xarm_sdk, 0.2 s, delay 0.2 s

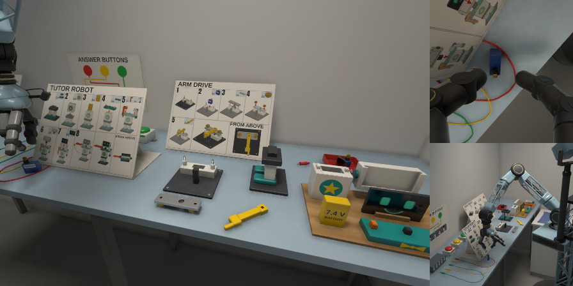R 422 475 114, -3 -5 -100, -66 -75 6, 34, tips 0 -30 176, 30 125 157, 0 27 178, -30 124 157. Base. Camera 246 -341 369, 78 48 -41, 53 -85 0
arm.set_servo_cartesian([422.3, 475.4, 113.7, 176.8, -0.4, -41.7])
arm.set_gripper_position(190)
arm.move_thumb(0.0, -30.0, 175.8)
arm.move_index(30.3, 124.7, 156.8)
arm.move_middle(0.0, 27.4, 177.6)
arm.move_ring(-30.3, 124.2, 157.0)
base.move(0.0, 0.0, 0.0)

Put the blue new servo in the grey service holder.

arm.set_servo_cartesian([419.0, 487.6, 94.8, 177.3, 0.0, -40.7])
arm.set_gripper_position(191)
arm.move_thumb(0.0, -30.1, 175.7)
arm.move_index(30.3, 124.3, 157.3)
arm.move_middle(0.0, 27.5, 177.5)
arm.move_ring(-30.3, 124.3, 156.9)
